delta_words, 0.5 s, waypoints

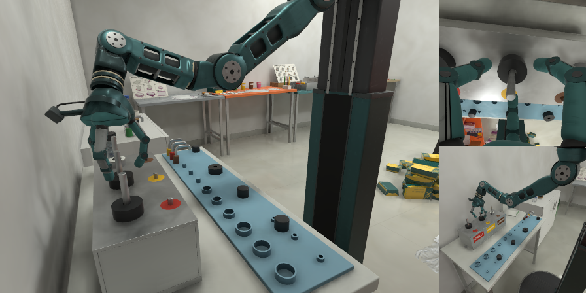R -225 198 498, -2 100 0, -2 0 100, 69, tips 0 -43 152, 37 21 152, -37 21 153. Base. Camera 376, -1 31 95, 100 4 0

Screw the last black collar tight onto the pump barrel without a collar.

R right 20 up 69 away 32 cw 6 open 5t500498500i503501500m499500500 B500500500
